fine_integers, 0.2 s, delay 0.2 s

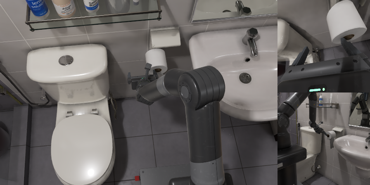R 196 -614 343, 0 -76 -65, -100 0 1, 110. Camera 261 -33 1511, -3 -38 -92, -99 10 -1
19555,-61400,34313,17105,-16957,7827,10968

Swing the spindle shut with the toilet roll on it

14613,-61526,34200,18398,-15900,8494,11000
